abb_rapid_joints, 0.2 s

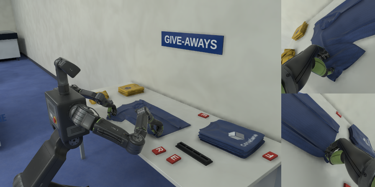R joints 52 51 -55 109 -139 76 -130, 525 -237 28, 1 0 -100, 100 -1 1, 0, tips 18 50 120, 22 59 126, 5 53 124, -13 51 122, -28 53 109. L joints 65 58 -80 127 -144 88 -91, 442 233 16, 1 0 -100, -94 -34 -1, 38, tips 15 -20 124, 21 -74 125, 4 -74 125, -13 -75 122, -28 -77 110. Torso joints 338. Base. Camera -345 -1341 828, 53 78 -34, 82 -58 -3
T_ROB_R: MoveAbsJ [52.3,51.3,-55.1,109.2,-138.7,75.9,-129.8], vmax, fine, tool0;
T_ROB_R: g_MoveTo 0.0;
T_ROB_R: Set_thumb [17.7,50.0,120.1];
T_ROB_R: Set_index [22.2,59.2,126.0];
T_ROB_R: Set_middle [5.2,53.3,123.8];
T_ROB_R: Set_ring [-12.6,50.7,121.8];
T_ROB_R: Set_little [-27.6,52.6,109.1];
T_ROB_L: MoveAbsJ [65.0,57.8,-79.6,127.0,-144.5,87.8,-90.7], vmax, fine, tool0;
T_ROB_L: g_MoveTo 38.5;
T_ROB_L: Set_thumb [14.9,-20.4,124.2];
T_ROB_L: Set_index [20.7,-73.7,125.5];
T_ROB_L: Set_middle [3.8,-74.1,125.0];
T_ROB_L: Set_ring [-12.7,-75.5,121.6];
T_ROB_L: Set_little [-28.0,-77.4,109.6];
Set_torso [338.1];
Set_base [0.0,0.0,0.0];

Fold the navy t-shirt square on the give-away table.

T_ROB_R: MoveAbsJ [52.3,51.2,-55.1,109.1,-138.7,75.9,-129.9], vmax, fine, tool0;
T_ROB_R: Set_thumb [21.6,80.8,98.9];
T_ROB_R: Set_index [19.4,31.7,113.0];
T_ROB_R: Set_middle [4.4,44.3,119.2];
T_ROB_R: Set_ring [-12.6,51.2,121.8];
T_ROB_R: Set_little [-27.5,52.5,109.1];
T_ROB_L: MoveAbsJ [64.7,57.7,-79.8,126.8,-144.5,87.6,-90.6], vmax, fine, tool0;
T_ROB_L: g_MoveTo 48.1;
T_ROB_L: Set_thumb [15.0,-14.5,124.5];
T_ROB_L: Set_index [20.7,-77.1,125.7];
T_ROB_L: Set_middle [3.8,-76.1,125.8];
T_ROB_L: Set_ring [-12.6,-75.1,121.6];
T_ROB_L: Set_little [-28.0,-77.1,109.6];
Set_base [-0.1,0.0,0.0];
